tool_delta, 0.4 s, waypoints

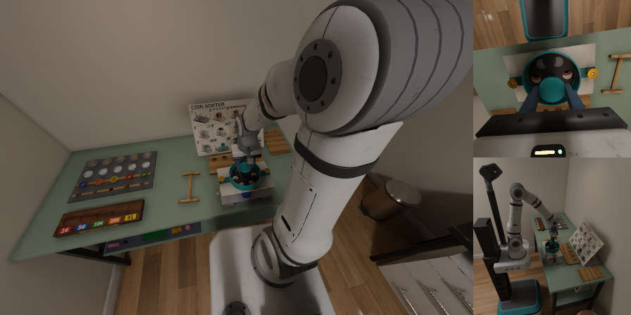R 36 546 402, 0 100 0, -99 0 -17, 50. Base. Camera 748, 0 77 64, 100 0 0

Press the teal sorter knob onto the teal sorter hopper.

R499500502500500500491 B500500500
